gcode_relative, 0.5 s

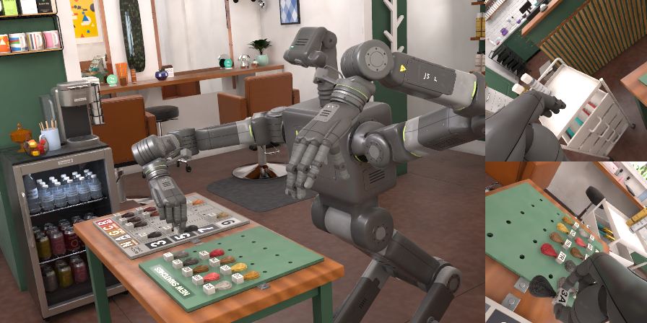R 490 -94 918, 0 0 -100, 1 100 0, 9, tips 15 30 124, 16 63 125, 6 44 67, -10 41 59, -21 39 53. L 440 434 1148, 0 0 -100, -100 0 0, 96, tips 15 12 123, 21 -106 124, 4 -106 125, -13 -107 122, -28 -104 102. Base. Camera 1007 1127 1430, -50 -83 -26, -84 53 -8

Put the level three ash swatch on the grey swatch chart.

T1 G91 G1 X41.3 Y-122.8 Z-1.0 A0.0 B0.0 C0.0 S0.0
T1 M100 (thumb) 0.2 -1.0 -0.1
T1 M100 (middle) 0.1 0.5 -2.6
T1 M100 (ring) 0.1 0.4 -0.9
T1 M100 (little) -0.5 1.9 -1.9
T2 G91 G1 X0.0 Y-0.5 Z0.2
